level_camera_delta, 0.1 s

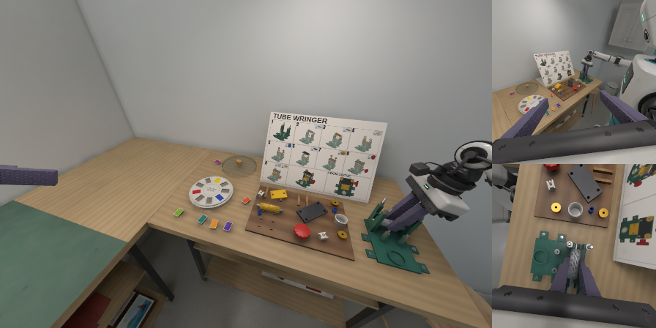R 447 440 304, -19 98 6, 29 0 96, 23. L -277 147 134, 86 38 35, 46 -25 -85, 128. Base. Camera 489, 0 58 81, 100 0 0

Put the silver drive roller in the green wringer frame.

R500500500500500500515 B500500500
